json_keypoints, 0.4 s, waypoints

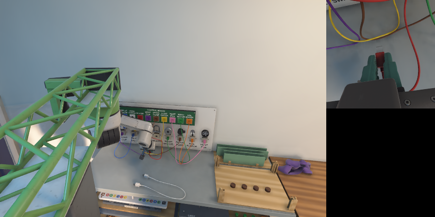R 729 -169 112, 60 -12 -79, -20 -98 0, 15. Base. Camera -387 -212 930, 91 -4 -42, -4 -100 0
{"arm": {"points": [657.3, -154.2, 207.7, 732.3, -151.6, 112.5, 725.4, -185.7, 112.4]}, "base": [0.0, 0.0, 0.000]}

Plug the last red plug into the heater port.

{"arm": {"points": [743.3, -176.4, 199.2, 829.1, -183.4, 115.0, 825.0, -203.0, 114.9]}}
